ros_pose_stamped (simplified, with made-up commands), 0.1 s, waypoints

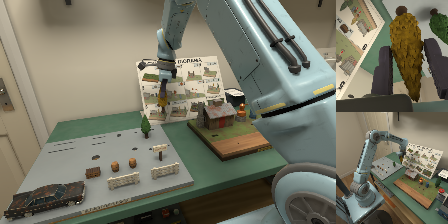R 622 71 170, 5 17 -98, -97 25 0, 34. Base. Camera -37 244 370, 88 -26 -39, -29 -96 -3
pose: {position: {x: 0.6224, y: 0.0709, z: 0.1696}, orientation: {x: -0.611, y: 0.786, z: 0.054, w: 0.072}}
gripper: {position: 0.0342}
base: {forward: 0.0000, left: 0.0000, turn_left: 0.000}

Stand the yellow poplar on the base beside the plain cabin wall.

pose: {position: {x: 0.6212, y: 0.0193, z: 0.1847}, orientation: {x: -0.608, y: 0.789, z: 0.055, w: 0.069}}
gripper: {position: 0.0314}
base: {forward: 0.0000, left: 0.0003, turn_left: 0.000}
